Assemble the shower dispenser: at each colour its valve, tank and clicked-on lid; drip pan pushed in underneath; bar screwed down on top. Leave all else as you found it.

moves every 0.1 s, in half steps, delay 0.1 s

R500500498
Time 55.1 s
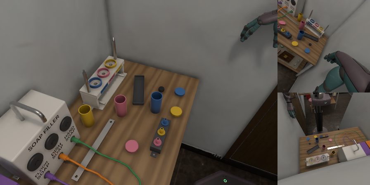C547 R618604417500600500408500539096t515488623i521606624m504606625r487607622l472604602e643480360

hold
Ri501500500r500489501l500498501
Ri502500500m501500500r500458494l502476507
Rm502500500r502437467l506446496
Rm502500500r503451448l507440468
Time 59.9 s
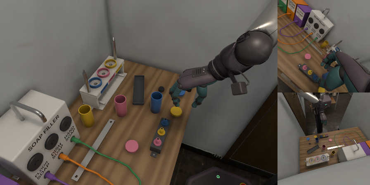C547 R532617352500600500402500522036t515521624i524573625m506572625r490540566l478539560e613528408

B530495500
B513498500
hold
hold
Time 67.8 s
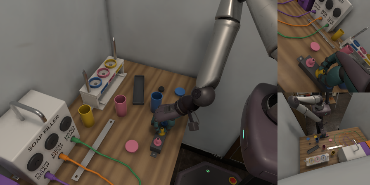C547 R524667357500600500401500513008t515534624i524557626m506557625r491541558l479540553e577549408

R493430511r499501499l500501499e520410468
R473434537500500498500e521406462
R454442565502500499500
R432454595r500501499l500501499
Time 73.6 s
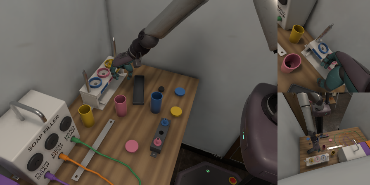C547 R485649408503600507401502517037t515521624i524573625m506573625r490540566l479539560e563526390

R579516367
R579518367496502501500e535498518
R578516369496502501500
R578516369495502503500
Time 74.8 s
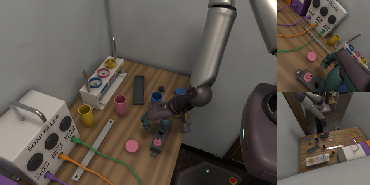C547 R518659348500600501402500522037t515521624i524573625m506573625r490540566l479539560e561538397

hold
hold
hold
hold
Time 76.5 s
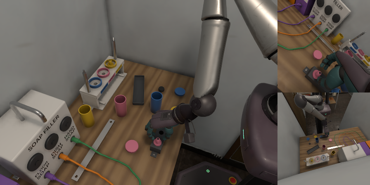C547 R519664346500600500402500522027t515526624i524567625m506567625r490540566l479539560e557547399

R502528500t500503500i500495500m500495500e494538509
R502520499t500504500i500495500m500495500e498528510
Rt500504500i500495500m500495500
Rt500504500i500495500m500495500
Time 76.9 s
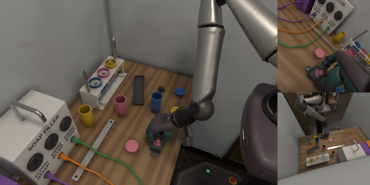C547 R519669346500600500402500522016t515529624i524561625m506561625r490540566l479539560e557552400

Rt500504500i500495500m500495500
Rt500504500i500495500m500497500
Rt500499500i500494500m500500499
Rt500503499i499498499m500497498
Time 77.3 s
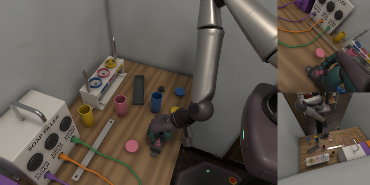C547 R519669346499600500402500522010t515532625i524556626m506557626r490540566l479539560e557552400

Rt500508498i499497498m500495498r500500499l500501498
Rt501510497r500500497l501500497
Rl501500497
R502498500i499497499r500500497l501500497
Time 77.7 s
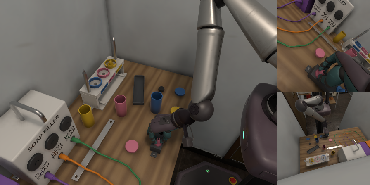C547 R519669346500600500402500522009t516533624i524555625m507557626r490540564l479539558e557552400

R502480499t500507498m499495498r500500497
R502460500r500500497l500500498
R499440504r500500497l500500498
R495430513
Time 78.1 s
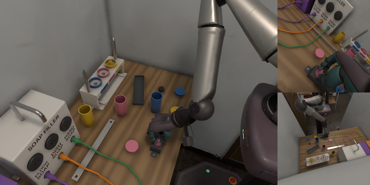C547 R519667346499600500402500522008t516533624i524556626m506557626r491540561l479539555e557549400

R482434541r499501498l500501498e556402482
R468442575e571406486
R455454604e578416490
R446460623i499496498r500501499l500501499e573430488
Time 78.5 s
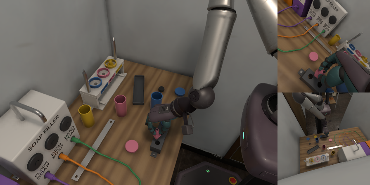C547 R516656353500600500402500522008t516533624i524556626m506557626r490540558l479540552e567532396

R442464632e559444487
R439466636e543456485
R433466634t500508498i499496499r500502499e524466485
R430466631t500509498m500495498e506476483
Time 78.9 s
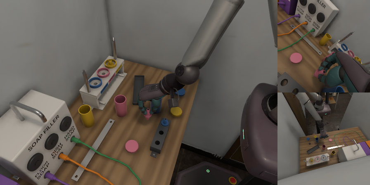C547 R508651371500600500402500522008t516533624i524555625m506557626r490541557l478541552e574525395

R423466628500500500500t500508498l500501499e488482481
R416466622
R409464616t500509497i499495498
R404464611t500510497m500494497
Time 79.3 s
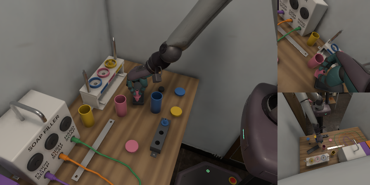C547 R495646394500600499402500522008t516533624i524555625m506557626r490543556l478542551e571521391

R397464605t500511497
R392466602
R388466599
R387468595
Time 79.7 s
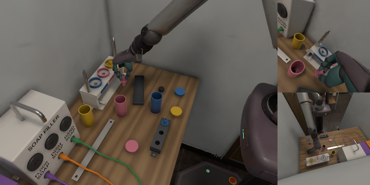C547 R479641412500600499402500522008t516533624i524555625m506557625r490543556l478542551e560525387

R388478591
R396492582
R419512565
R446526545
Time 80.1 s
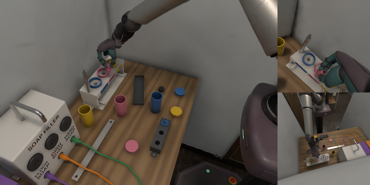C547 R462638427500600499402501522008t516533624i524555625m506557625r490543556l478542551e548535386

R474526525
hold
R498506501
hold
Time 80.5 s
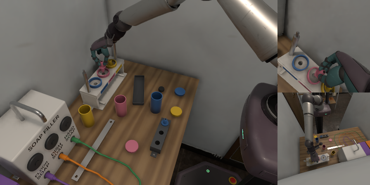C547 R457642431500600499402500522008t516533624i524555625m506557625r490543556l478542551e545541387

hold
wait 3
R502496499
hold
hold
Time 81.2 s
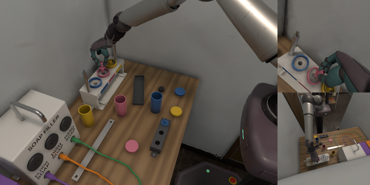C547 R456642431500600500402500522008t516533624i524555625m506557625r490543556l478542551e545541387

R502498499
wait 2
R501506502
R501516506
R501528506
R501536502
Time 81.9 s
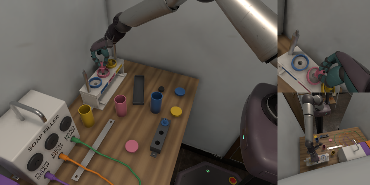C547 R456644432500600500402500522008t516533624i524555625m506557625r490543556l478542551e545543387

R502540499
R501540496
R501536496
R503528497
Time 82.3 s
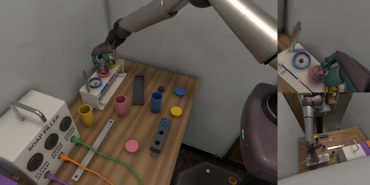C547 R456651431500600500402500522008t516533624i524555625m506557625r490543556l478542551e544547389

R503518497
R502510499
R502504499
hold
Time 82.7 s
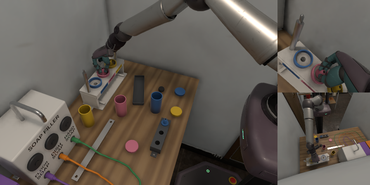C547 R456653431500600500402500522008t516533624i524555625m506557625r490543556l478542551e544549389

hold
Rt499508498i499496499m500496499
R502496499t500503499i500499499m500499499
R502492499t500499500i500501500m500501500
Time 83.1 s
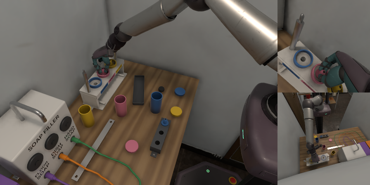C547 R456653431500600500402500522009t515533624i524555625m506557626r490543556l478542551e544549389

R502488499t500497500i500503500m500503500
R500474498t500495500i500505500m500505500
R503458497t500486500i500517500m500516499r500499502l501498502
R513446489t500491500i500514500m500513500r500498506l500499503
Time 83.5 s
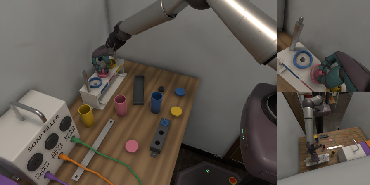C547 R456651431500600500402500522018t515528624i524560625m506562626r490543556l478542551e544548389

R530442476m500508500r500499505l501498506
R558456456r500499503l500499503
R581472435r500500502l501498503
R599492419r500500502l501499503
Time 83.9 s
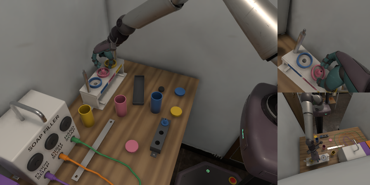C547 R463643426500600500402500522037t515521624i524572625m506573625r490541562l478539556e550535387

R609506411r500500502
R612514407r500500502
R614518408r500500502l500500501
R615518406
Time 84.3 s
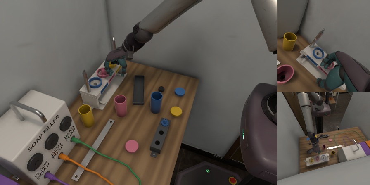C547 R480644411500600500402500522037t515521624i524572625m506573625r490541565l479539559e562526389

R615518406r500499501
R613518405
R612518407e577498533
R612520407
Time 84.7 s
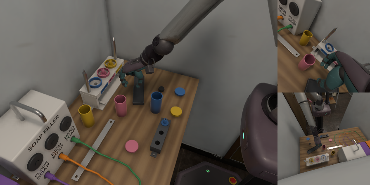C547 R497647396500600500402500522037t515521624i524572625m506573625r490540566l479539559e575523394

R614520408
R615520406
R612522407
R608530410500498500500e549542538
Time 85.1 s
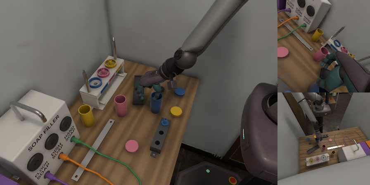C547 R515651381500600500402500522037t515521624i524572625m506573625r490540566l479539559e586525399

R597540418e538562546
R574548437e524574547
R551550457e509574541
R528538476e502554527
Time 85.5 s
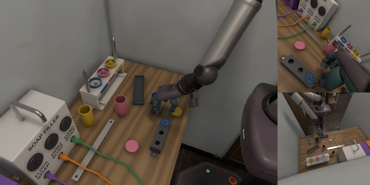C547 R526657371500600500402500521037t515521624i524572625m506573625r490540566l479539559e590533404

Re499530514
hold
R502502499
hold
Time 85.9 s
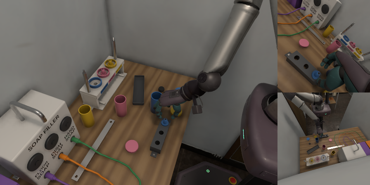C547 R529661369500600500402500521037t515521624i524572625m506573625r490540566l479539559e591539407

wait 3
R500510498t500505500i499495500m500495500
R500522500
R500534500t500505500i500495500m500495500
R500538500500502500500t500504500i500496500m500495500
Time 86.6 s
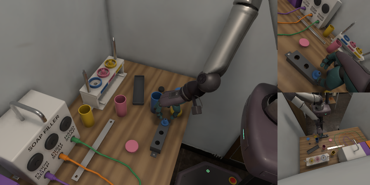C547 R528663369500600500402500521028t515525624i523568625m506568625r490540566l479539559e590543409

R502536499t500504500i500496500m500495500
R502528499t500504500i500495500m500495500
R502520499t500504500i500495500m500495500
Rt500504500i500495500m500495500
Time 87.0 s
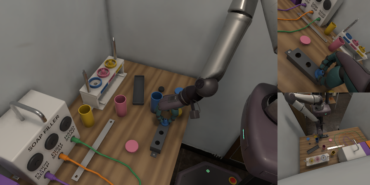C547 R528668369500600500402500522018t515530624i524562625m506562626r490540566l479539559e589549411

Rt500504500i500495500m500494500
Rt500504500i500495500m500494500
Rt499500500i500495500m500499500
Rt500502500i500499500m500498499
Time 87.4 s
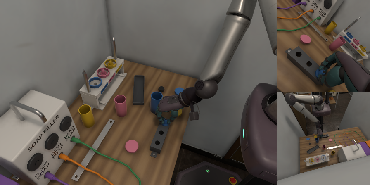C547 R528669369500600500402500522010t516532625i524557626m506557626r490540566l479539559e589549411

Rt500507498i499498499m500496498r500500499
Rt501511496i499497498m500494497r500500497l500501498
Rt500510497l501500497
Rt500508498r500500497l501500497
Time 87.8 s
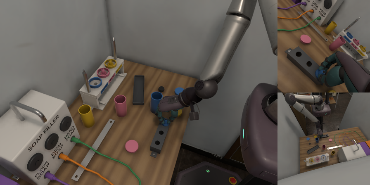C547 R529669369500600500402500522009t516533624i524557625m507557626r490540564l479539558e589549411

R500496498r500500497l501500497
R500480498r500500497
R500460498e508454485
R500436500m499495498r500500497l500501498e513424472
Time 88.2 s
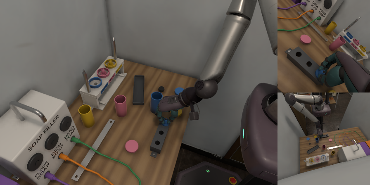C547 R528668369500600500402500522009t516533624i524556625m507557625r491540560l479539555e589547410

R493420504e514402460
R470408515e504384441
R444408528r499501499l500501499e490382430
R416418544e470396425
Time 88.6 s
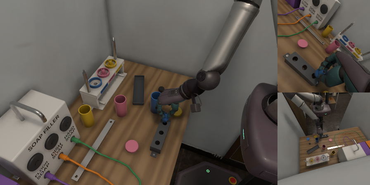C547 R526656371500600500402500522009t516533624i524557625m506556625r491540558l479540553e589530402

R395432553e453418429
R381448560m500496498r500501499l500501499e437444438
R372460564e427464446
R369468566e417478450
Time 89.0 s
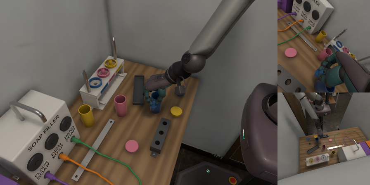C547 R510646379500600500402500522009t516533624i524557625m506557625r490541557l478541552e580519392

R369470568r500502499e412488448
R371472568e406494445
R371474568t500510497i499496499m500495498
R371474568t500511497
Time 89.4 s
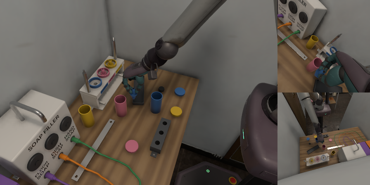C547 R490642391500600499402500522009t516533624i524557625m506557625r490543556l478542551e566518384

R369474568t500512496i499495498m500494497e396522436
R369474568e395534438
R369476566e398546445
R374486563
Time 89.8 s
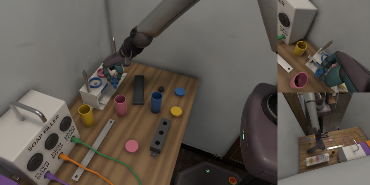C547 R469638402500600499402501522008t516534624i524556625m506557625r490543556l478542551e549522375

R385500559
R413518547
R441530531
R472528516
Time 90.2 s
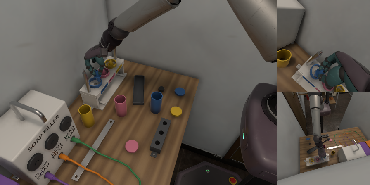C547 R452639412500600499402501522008t516534624i524557625m506557625r490543556l478542551e538533373

Rt500509497i499496499m500494498
R497506503t500508498m500495498
hold
hold
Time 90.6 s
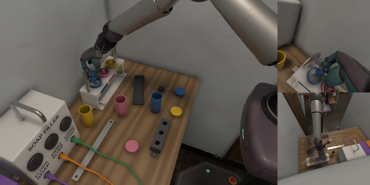C547 R449642413500600500402500522008t515534624i524557625m507557626r490543556l478542551e536536373

hold
R502506500
R501514502
R501526502
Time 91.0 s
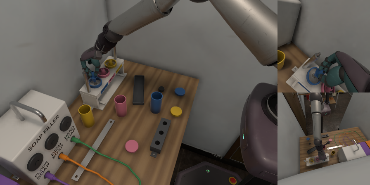C547 R449643413500600500402500522009t515533624i524556625m507557626r490543556l478542551e536537374

R501534502
R504542501
R504542499
R504538499
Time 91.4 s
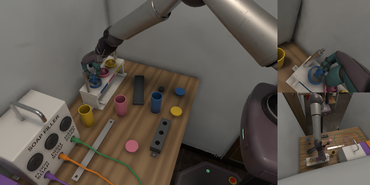C547 R449649414500600500402500522009t515533624i524556625m507557626r490543556l478542551e535541376

R502528499
R502518499
R502510499
hold
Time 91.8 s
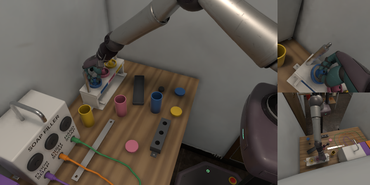C547 R449653414500600500402500522009t515533624i524556625m507557626r490543556l478542551e535544377

hold
hold
Rt501506498i499497499m499496498
R502496500t500502500i500499500m500499500
R502492500t500499500i500501500m500501500
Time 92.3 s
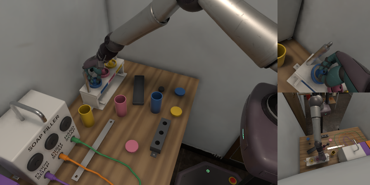C547 R449653414500600500402500522009t516533624i524557625m506557626r490543556l478542551e535544377

R502488500t500497500i500503500m501503500
R502474499t500495500i500505500m500505500
R502458499t500484499i501518499m500519499r500498503l500499501
R502434499500496500500t500475500i500526500m500528499r500497504l501497503
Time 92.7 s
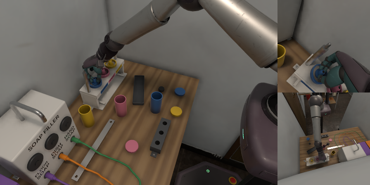C547 R449651414500600500402500522018t515528625i524561625m507562626r490543556l478542551e535542376

R503414497500492498500t500477500i500527500m500526500r500498507l501498505
R502390492500490500500i499516500l500499503
R501376486500488500500r500500504l500500502
R500374475500488500500l500500502
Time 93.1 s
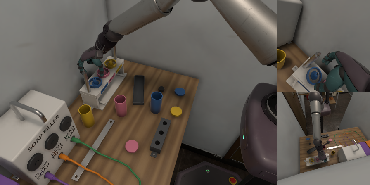C547 R449637413500600500402500518072t515504625i524590625m507591626r490540563l478539556e539532373

R500384465500488500500r500500502
R497410450498490500500l500500502
R496440437498492500500
R494482422500492500500l501500502e496478458
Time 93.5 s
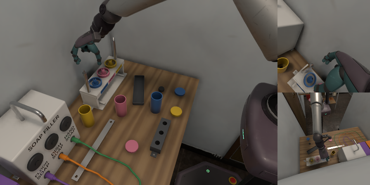C547 R448622409500600500401500513074t515502625i524591625m507591626r490540565l478539558e542525369

R492518412500490500500
R492552406500488500500
R492574404500488500500
R494592404500488500500
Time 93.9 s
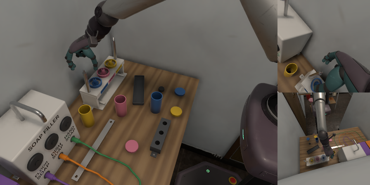C547 R447622396500600500400500508074t515502625i524591625m507591626r490540566l479539560e541522363

R495602408500486500500
R495608419500486500500
R495608433500488500500
R498596454500490500500
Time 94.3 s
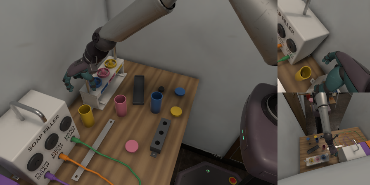C547 R445637381500600500400500501074t515502625i524591625m507591626r490540566l479539560e536528363

R500576473500492500500
R501548488
hold
hold
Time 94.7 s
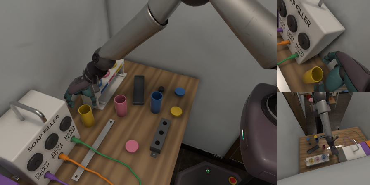C547 R444651375501600500400501495074t515502625i524591625m507591626r490540566l479539560e532537367

hold
R504500501
hold
R504502501t500504500i500495500m500495500
R504512501
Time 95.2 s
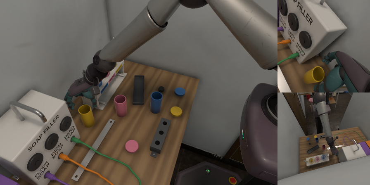C547 R444652375501600500400501495074t515503625i524591625m507591626r490540566l479539560e532537367

R504524501500500502500t500504500i500495500m500495500
R502534500t499504500i500495500m500495500
R502540500t499504500i500495500m500495500
R502538500t500504500i500495500m500495500
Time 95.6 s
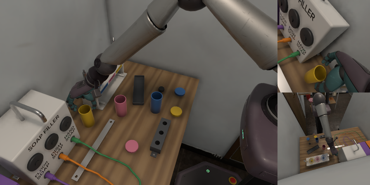C547 R444657375500600500400500495060t515508625i524582625m507583626r490540566l479539560e532541370

R502532499t500504500i500495500m500494500
R502520500t500504500i500495500m500494499
R504512501t500504500i500495500m500494499
Rt500504500i500495500m500494500
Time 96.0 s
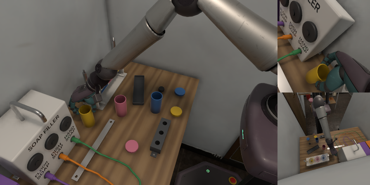C547 R444661375500600500400500495049t515513625i524576625m507576625r490540566l479539560e531544371

Rt500499500i500495500m499500500
Rt500506499i500498499m500498499
Rt501519497i499493499m500493498r500500498l500500498
Rt502531493i499488497m500487496r500500497
Rt503532493i498485497m499486496l501500497
